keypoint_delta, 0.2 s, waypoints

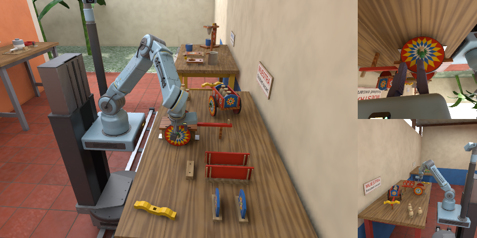R -5 518 819, 6 91 41, -100 8 -3, 22. Base. Camera 637, -1 50 87, 100 1 0

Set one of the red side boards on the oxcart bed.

R536488487508500495503511473
